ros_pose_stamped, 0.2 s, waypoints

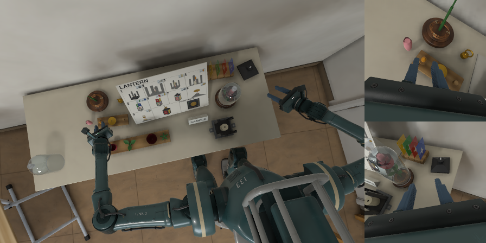R 453 -240 945, 63 43 -65, 56 -83 0, 44. L 445 643 841, 63 24 -74, 37 -93 2, 28. Base. Camera 278 237 1922, 11 -2 -99, -17 -99 0
right_pose: {position: {x: 0.4530, y: -0.2399, z: 0.9445}, orientation: {x: -0.867, y: -0.268, z: -0.402, w: 0.123}}
right_gripper: {position: 0.0435}
left_pose: {position: {x: 0.4453, y: 0.6431, z: 0.8406}, orientation: {x: -0.915, y: -0.180, z: -0.355, w: 0.060}}
left_gripper: {position: 0.0281}
base: {forward: 0.0000, left: 0.0000, turn_left: 0.000}

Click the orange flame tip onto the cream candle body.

right_pose: {position: {x: 0.4532, y: -0.2395, z: 0.9446}, orientation: {x: -0.867, y: -0.268, z: -0.402, w: 0.123}}
left_pose: {position: {x: 0.4588, y: 0.6510, z: 0.8186}, orientation: {x: -0.915, y: -0.180, z: -0.355, w: 0.060}}
base: {forward: -0.0001, left: 0.0002, turn_left: 0.000}
